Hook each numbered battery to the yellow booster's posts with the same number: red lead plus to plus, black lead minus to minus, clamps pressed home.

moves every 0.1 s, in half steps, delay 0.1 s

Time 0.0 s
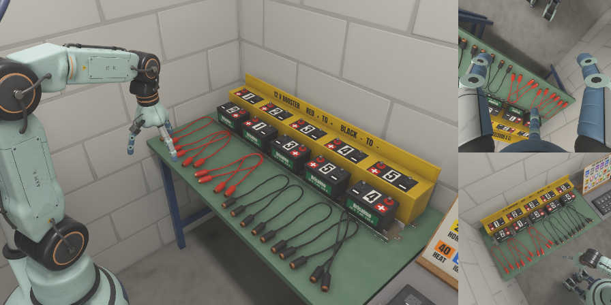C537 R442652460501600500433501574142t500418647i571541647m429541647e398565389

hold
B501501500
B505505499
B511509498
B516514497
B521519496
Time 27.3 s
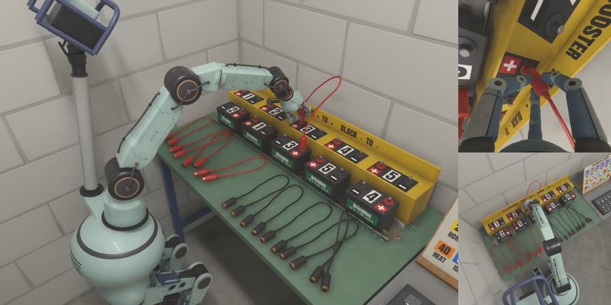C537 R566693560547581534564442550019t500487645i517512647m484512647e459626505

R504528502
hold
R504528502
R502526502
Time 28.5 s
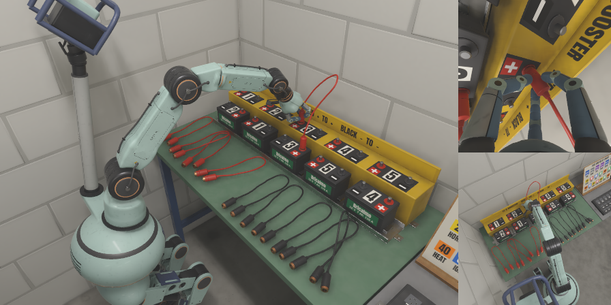C537 R566694560547581534564442550020t500486645i517511647m484511647e458626505

R500490500t500499499i502502500m498502500
R500476500t500497499i503503499m497503499
R498460498t500492500i504503499m495503499
R481450486500498502500t500490501i504502499
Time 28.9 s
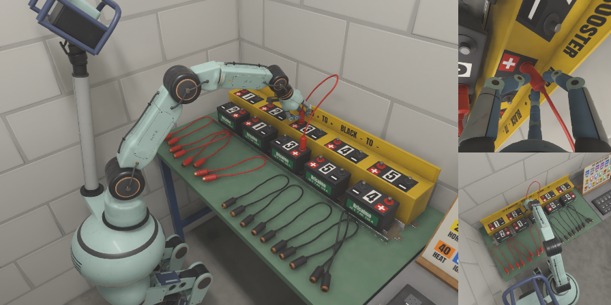C537 R566689560548581534564442550028t500482645i521513647m480513647e457624504

R461446470500498504500t500493502i502500500m498500500
R433452447497498506500i500499500
R412466429495498508500m500499500
R405480419493498513500i499499500
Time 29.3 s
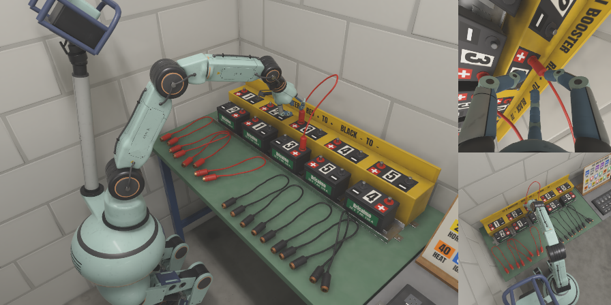C537 R552679549544583534565445552036t500475647i523514647m478513647e444614497

R408494413488500519500t500496500i503501500m496502500
R412504409479500528500
R417508406472500536500
R423512406468500541500
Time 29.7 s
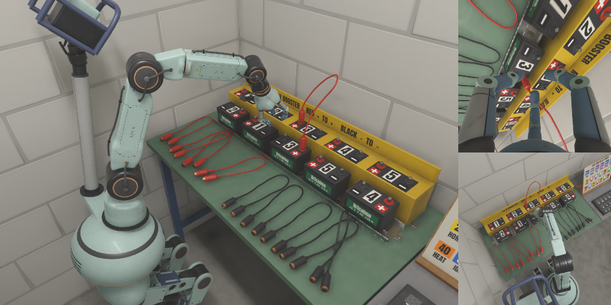C537 R532679529528594522573465558042t500471647i525514647m475515647e432607492

R425518406466500545500t500499500
R430528411464500543500
R436540415466500541500
R441556422468502539500
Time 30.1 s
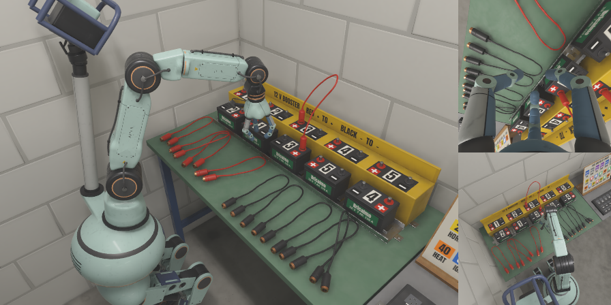C537 R516685509498600498578503562043t500470647i525515647m474515647e433608491

R447568429470502537500
R452580433470500537500
R458588438472500536500
R461592444473500534500
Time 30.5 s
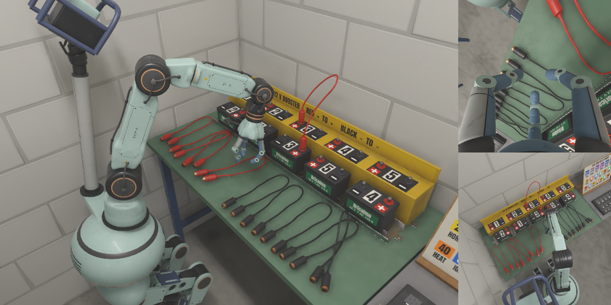C537 R504702494471593478574537557044t500470647i525515647m474515647e442612492

R467590451475500530500
R474576461482500524500
R484554474486500517500
R491530487
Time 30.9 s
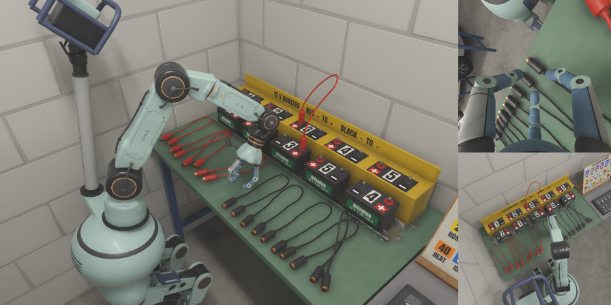C537 R497718484454581465564558550044t500470647i525515647m474515647e454619495

R496510498498500502500
hold
hold
hold
R493510493498498504500
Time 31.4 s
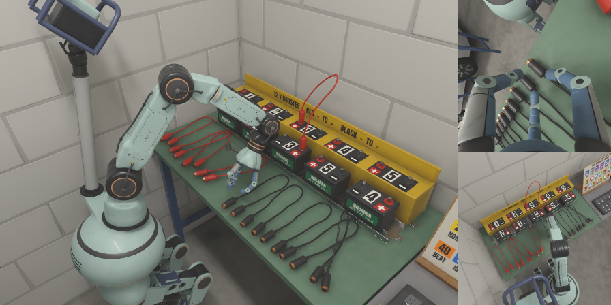C537 R497719484454581464564558550044t500470647i525515647m474515647e455620495

R485522489495498508500
R479534486493498507500
R479542486493498505500
R485540489
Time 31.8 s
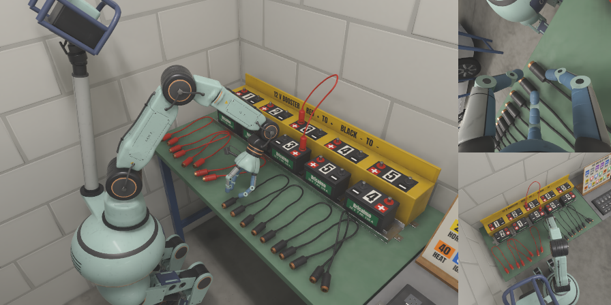C537 R493724482450577461561563548044t500470647i525515647m474515647e458622496

R491534493500500502500
R494530495
R496524498t500506500i495497500m505497500
R498514500t500512500i489494500m510494500
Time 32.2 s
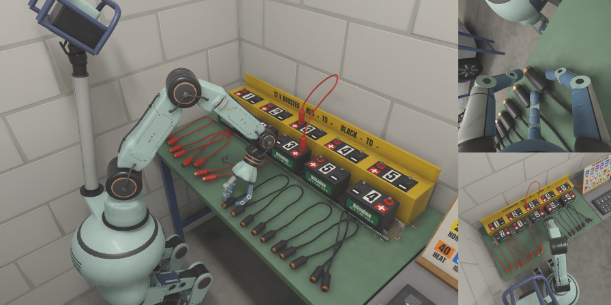C537 R492732480449577460560564548043t500470647i525515647m474515647e461624496

R500508500t500512500m510495500
Rt500510500i489495500m511495500
R500506500t500506497i496498497m505498497
Rt500507496i495498496m506498496
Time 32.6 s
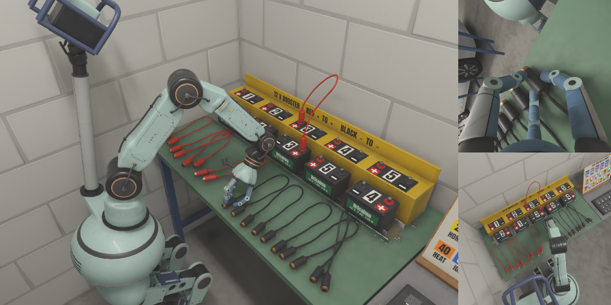C537 R492733480449576460560565548026t500477649i517509648m482509648e461625496

R498508500t500508495i494498495
Ri494498497m506498497
hold
hold
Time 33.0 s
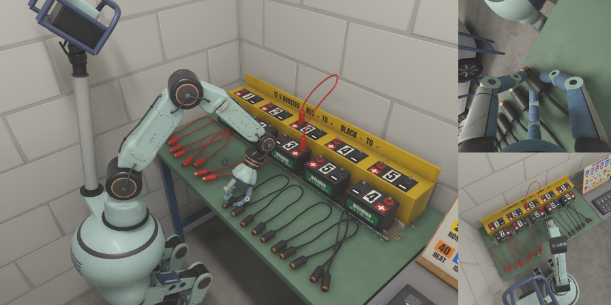C537 R491733480449576460559565547026t500477646i517509646m482509646e461625496

R504484502505500494500t500510497i493497497m507496497
R506464505509500489500t500511496i492496496m508496496
R501450512516500479500i490495495m510494495
R496448524525500468500i489494494m512493494
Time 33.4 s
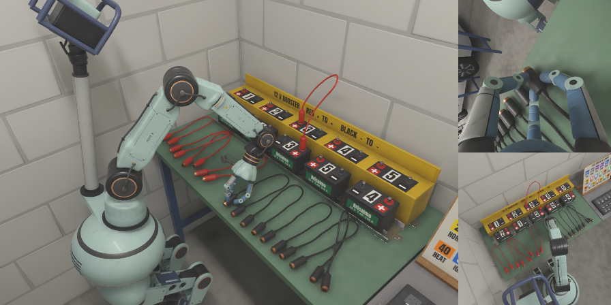C537 R492727482456583465565556552023t500482645i517509646m482509646e454619494

R489456533530500463500t500507497i488494494m513493493
R488468541532502459500t500508497i487494494m514492493
R493476548534502459500t500509496i486493493m515492492
R499480554534500459500i485493492m516492492
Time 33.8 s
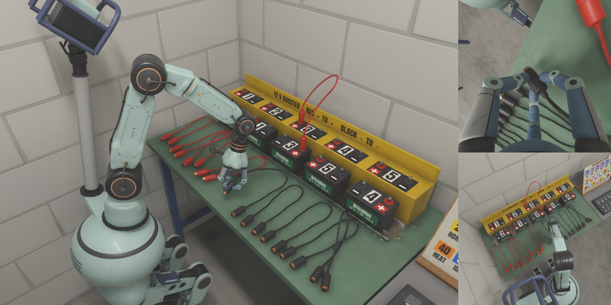C537 R491720491484598487577521561022t500482645i517508645m482509645e432607490

R504484563534500459500t500510495i484493492m517491491
R507484569534502459500t500511495i483493491m518491490
R511480577534502457500i482492490m519491489
R512474588534502457500t500512495i481492490m520490489
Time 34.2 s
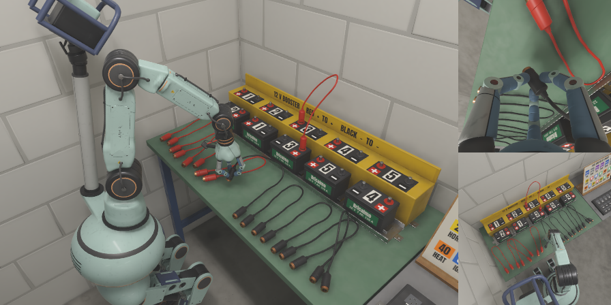C537 R494716507516598512577480560021t500482645i516508645m482509645e415602487

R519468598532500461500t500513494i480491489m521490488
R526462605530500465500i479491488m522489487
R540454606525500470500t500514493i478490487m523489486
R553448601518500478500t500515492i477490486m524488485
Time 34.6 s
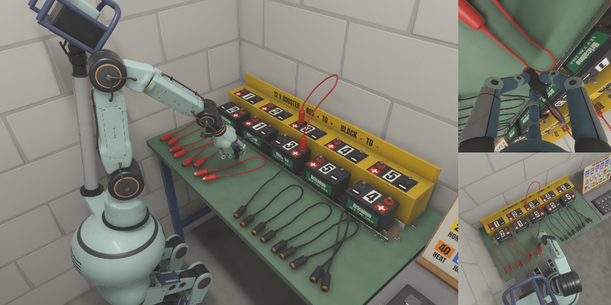C537 R500707530541586531568449552021t500483645i516508645m482509645e410602484

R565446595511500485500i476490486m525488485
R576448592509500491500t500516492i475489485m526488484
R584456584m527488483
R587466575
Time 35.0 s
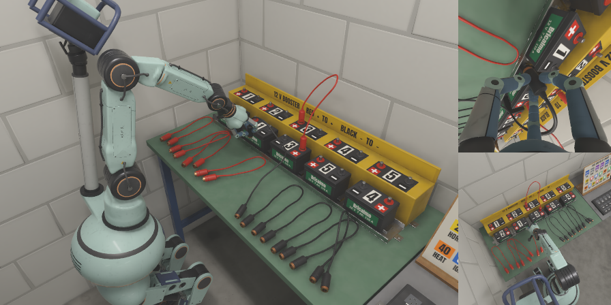C537 R519695551547581536564441549019t500484644i515508645m482508645e420604489

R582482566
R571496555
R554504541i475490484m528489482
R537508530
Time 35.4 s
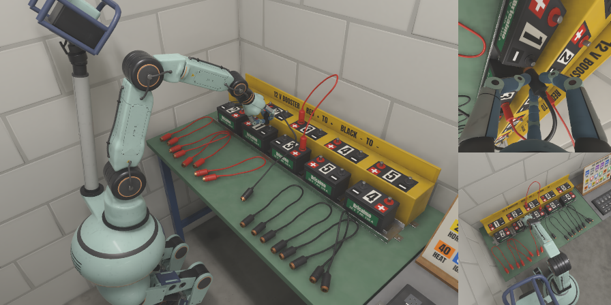C537 R534694562547581536564441549019t500484644i516508645m482509645e434609498

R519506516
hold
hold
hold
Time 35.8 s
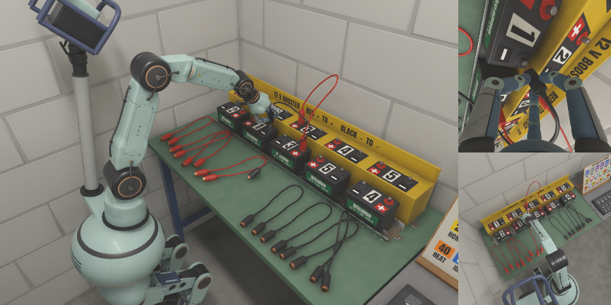C537 R535695563547580536564440549019t500484644i516508645m482509645e436611499

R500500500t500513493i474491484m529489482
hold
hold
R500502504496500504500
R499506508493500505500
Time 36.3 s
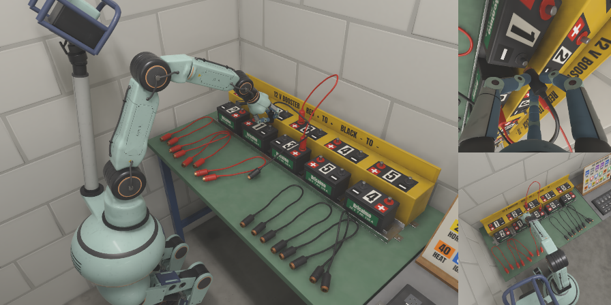C537 R535695563547581535565442549019t500484644i515508645m482509645e437611500

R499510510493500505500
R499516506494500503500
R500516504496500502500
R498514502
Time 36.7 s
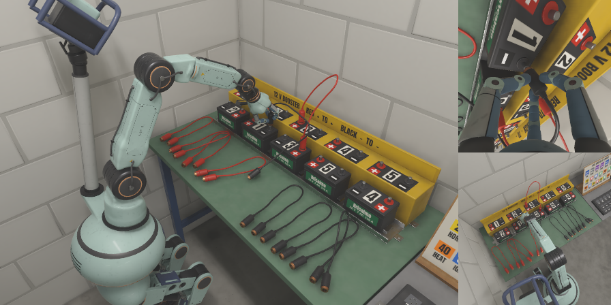C537 R535698565544584532566446552019t500484644i515508645m482509645e439612502

R498512500
R500512500t500512494i473491484m529490482
R500508500
R500504500
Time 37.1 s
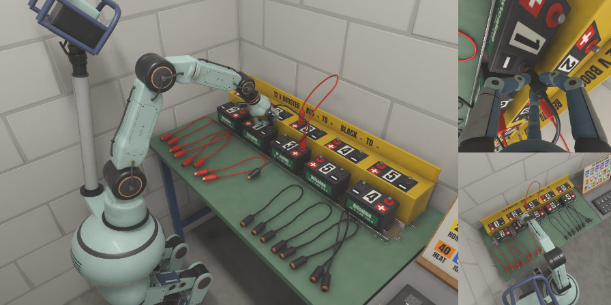C537 R535700565544584532566446552019t500485644i515509645m482509645e439613502

hold
hold
R502510500
R500518500t500511495i472491483m529490482
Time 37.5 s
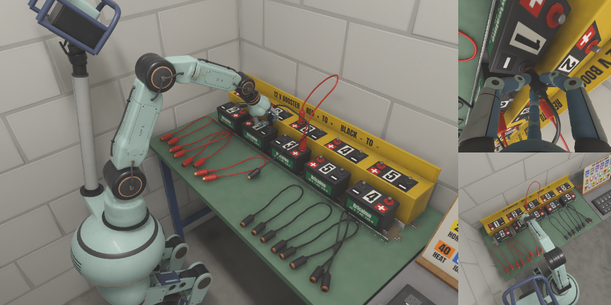C537 R535700565544584532566445552019t500485644i515509645m482510645e440613502

R500524500i473491484
R502526500t499510495
R500528500
R502532500
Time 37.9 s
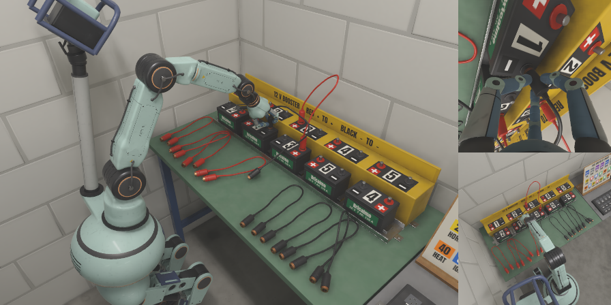C537 R534702564545583532566444551020t500487643i515511645m482512645e440613502

R502532502t500512493i477484484m525484484
hold
Rm525484485
hold
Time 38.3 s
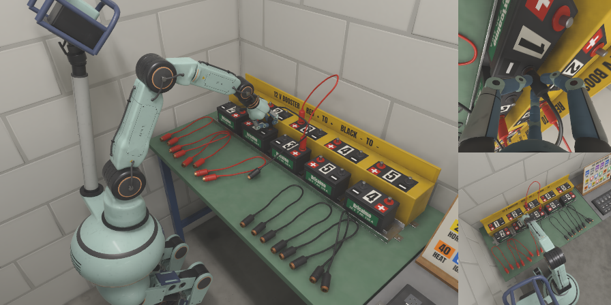C537 R534704564545583532565444551019t500488642i515511644m482511645e440613502

R504520500t500509496i482488490m519488490
R502510500t500503498i493496497m507496497
R502500502500500502500t500499500i501500500m499500500
R502496502500500500500t500498500i502501500m498501500
R500490500i501501500
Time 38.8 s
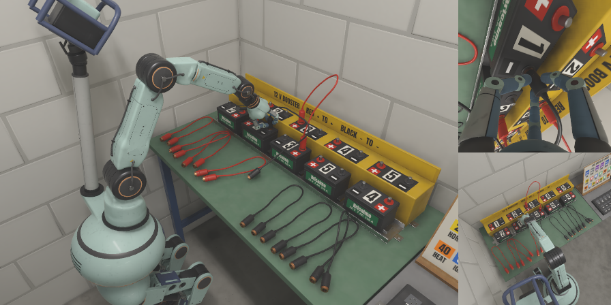C537 R534703564545583532566445551023t500485643i517511645m480511645e440613502

R500476500m500501500
R498460498
R491442493500498500500
R479428484500498502500m502500500
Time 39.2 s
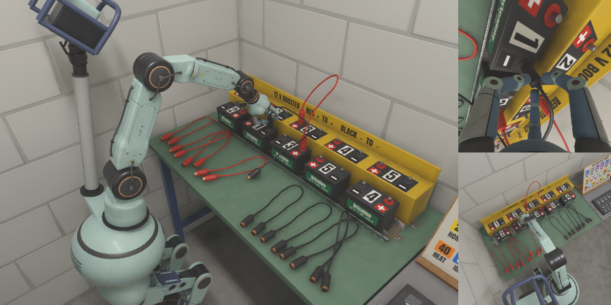C537 R533695564545583532565445552024t500485643i518512645m480512645e436611500

R455424464497498508500t500495502i502500501m500500501
R433432441493498513500t500488503i507503501m495502501
R429458419484494523500t500488503
R435486403475492532500t500491502i506503501m495502501
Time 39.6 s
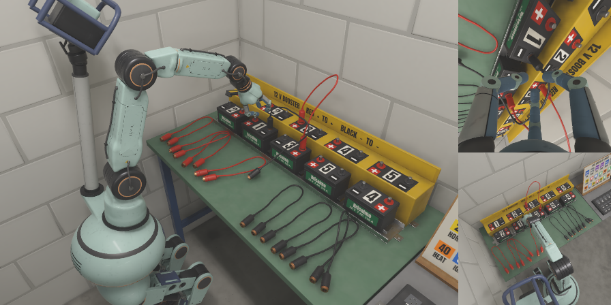C537 R519681549533591527570458558038t500474646i523514646m476514646e425605492

R453498401468488537500
R467502402464486539500
R484512412464484539500t500499500
R499524426465482535500
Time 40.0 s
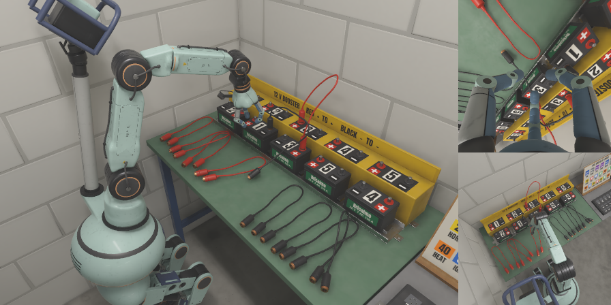C537 R512681530508599508570489570042t500471646i525515646m475515647e427606492

R512550433465480533500
R518576437465478529500
R523592444468478523500
R525592452472478519500
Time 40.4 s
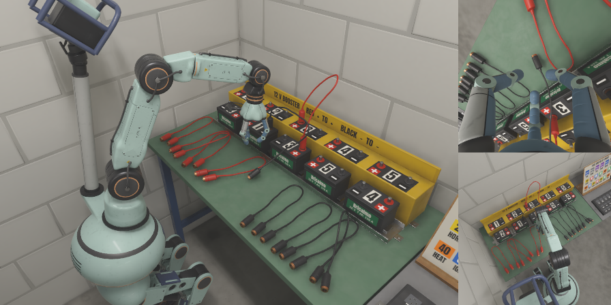C537 R515698515486597480555524580043t500470646i525515646m475515647e443613497

R521576466479482514500
R516556477485488509500
R507528491
R502508498
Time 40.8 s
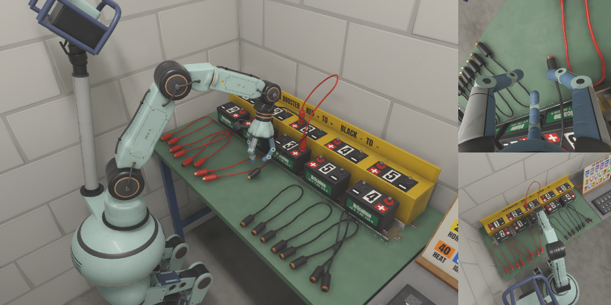C537 R518708510482594470547535581043t500470646i525515646m475515647e452619501

R500500500
hold
hold
R502500504500506500500
R503502506500516500500
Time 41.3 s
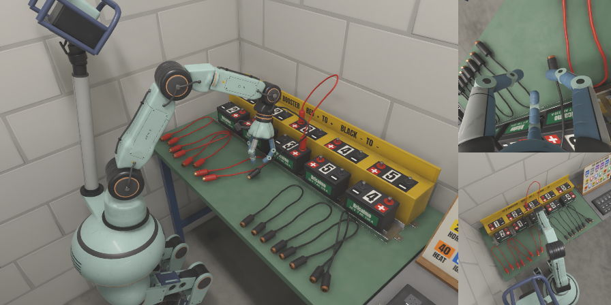C537 R518708510482594471549534580043t500470646i525515646m475515647e452620501

R505504509498524500500
R505506511498528502500
R505510511500528502500
R503512510500530502500
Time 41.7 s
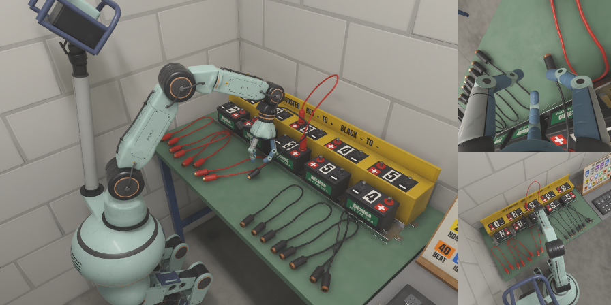C537 R519709512477593473562536570043t500470646i525515646m475515647e456623501

R501514510500530500500
R501518510498530500500
R501524508498530502500
R501530508500530502500
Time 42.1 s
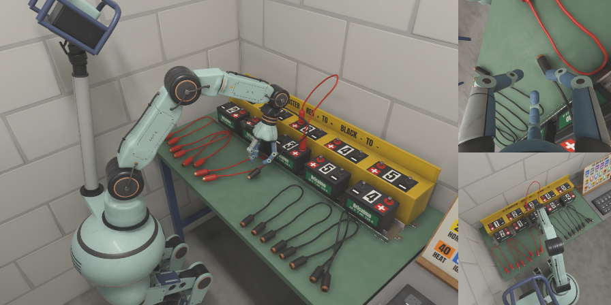C537 R519713515471593478576536554043t500470646i525515646m475515647e460626502

R499542508500528500500
R495552506500524500500
R494548503500514500500
R494540501500506500500
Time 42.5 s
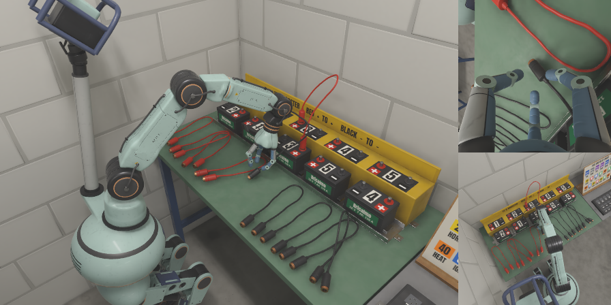C537 R518724516466593484585537538043t500470646i525515646m475515647e464629502

R494532499
R496526498t500505500i496497500m505497500
R496516498t500512500i490494500m510494500
R498508500m511494500
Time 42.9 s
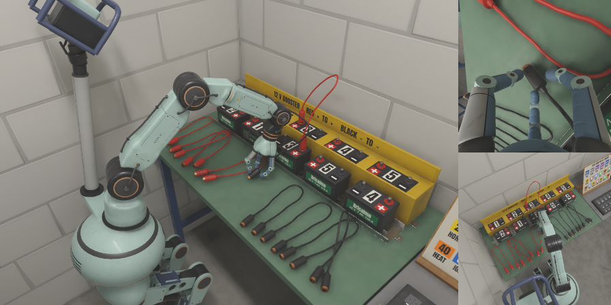C537 R517730516466593485585537537034t500476647i522513647m479512647e465631503

Rt500512500i490494500m511494500
R500502500t500503498i496497497m505497497
R500504500t500505497i492495495m507496495
Rt500505496i491494494m508495494
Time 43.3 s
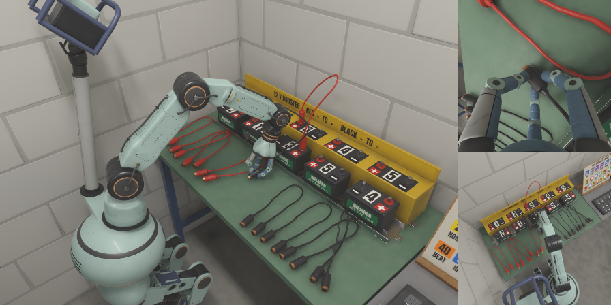C537 R517730516466593485585537537025t500480647i519511647m483510647e465631503

Rt500507496i490495495
Rt500508496i490495495m509495495
Ri489494494m510495494
Rt500509496i488493494m512495494
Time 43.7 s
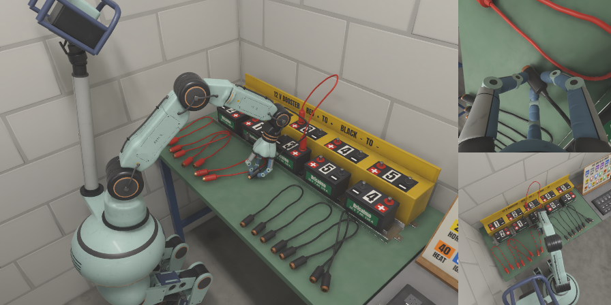C537 R517730516466593485585537537023t500480646i518510646m483509646e465631503

hold
Rt500511495i486492493m514494493
R502498500
R506484501502500496500t500512494i484491491m515493492
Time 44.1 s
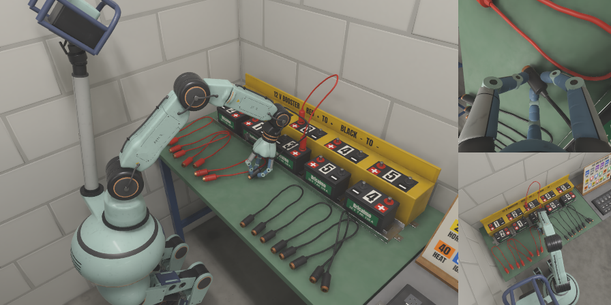C537 R517730516466593485585537537023t500481645i518510646m484509645e465631503

R504464504505498490500t500512494i483490490m516492491
R484442519510496481500t500511495i482490490m517491491
R458428536513496471500t500512495i481490489m519491490
R433430554515492467500t500513494i480489488m520491489
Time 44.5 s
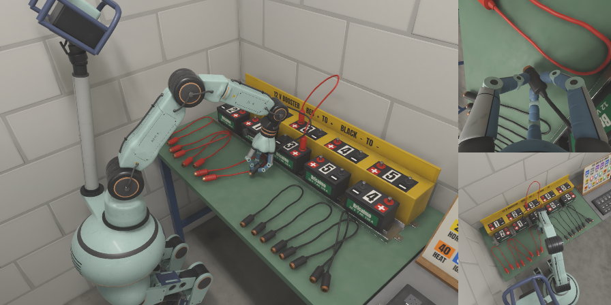C537 R516721519477597489588526540021t500483644i517509645m484508645e453620500

R417438564517488467500i479489488
R427426553519488466500t500514493i478489487m521490488
R442406537522488462500t500515493i477488486m522490487
R460390520522490464500t500515492i476488485m523489486
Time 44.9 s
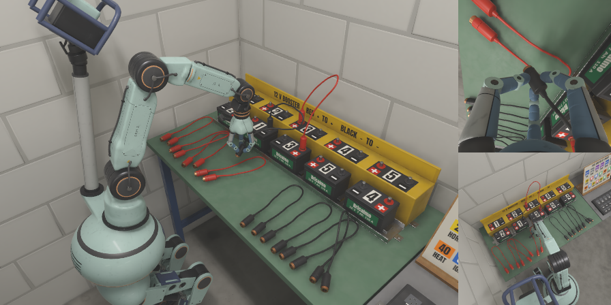C537 R501705532504600502587496549020t500483645i517509645m484508645e425605492

R473380513521490466500t500516491i475487484m524489485
R476386520523490468500
R474394538523490468500
R475414568519492472500
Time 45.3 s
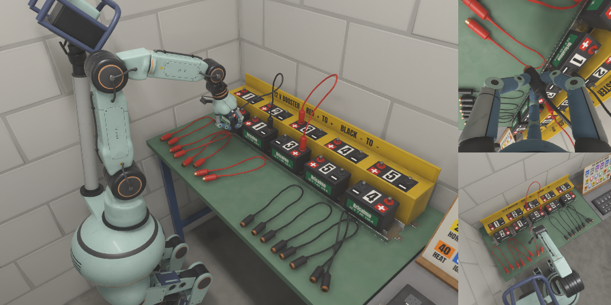C537 R495679537530594520578465552020t500484644i517510645m484508645e403601478

R483436597516494477500i474487484m525489485
R491464616514494483500
R495488618509496489500
R497520616507498493500
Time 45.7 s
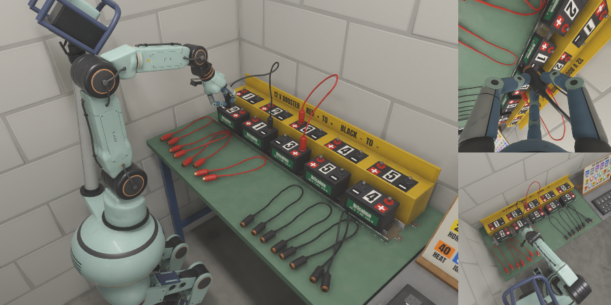C537 R492667559543585531568447551020t500484644i517510645m484508645e409601477

R501550613507498495500
R510566609505498494500t500515492m526490484
R522566605
R549550597502498498500
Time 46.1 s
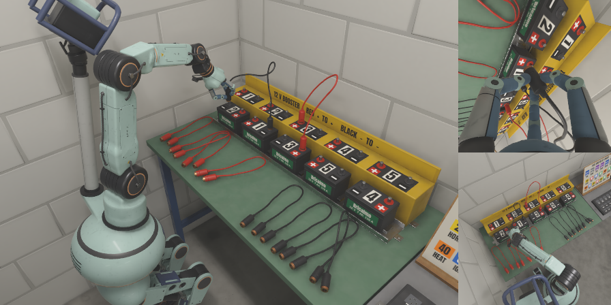C537 R493677584546582534565443550020t500484644i517510645m484509645e421605494

R578528588
R593514577
R598508572
R590510563
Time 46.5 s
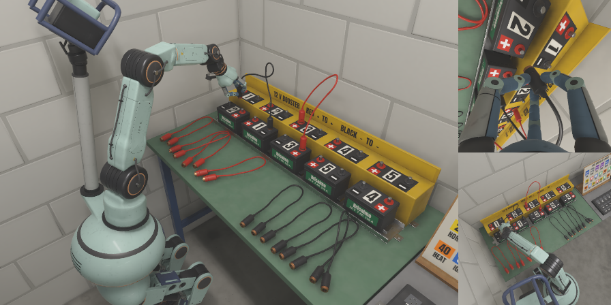C537 R509682603546582535565443550020t500484644i517510645m484509645e434615513

R577516554
R558518540
R540516526
R521508512i474487483m526491484
